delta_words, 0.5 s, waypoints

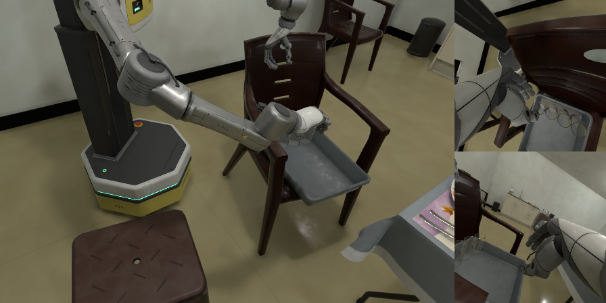R 300 568 745, 34 87 37, 81 -46 36, 41, tips 14 22 134, 25 79 135, 6 79 135, -11 80 131. L 259 528 1139, 44 88 -15, 87 -46 -17, 35, tips 14 -25 134, 25 -77 136, 6 -77 135, -11 -77 131. Camera 1337, 4 67 74, 100 -7 0

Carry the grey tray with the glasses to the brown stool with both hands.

R right 36 down 2 away 24 tipnear 9 cw 4 tipright 3t500500500i500500500m500500500r500500500 L right 40 down 30 away 15 tipnear 2 ccw 20 tipleft 4 open 1t499501500m500501500
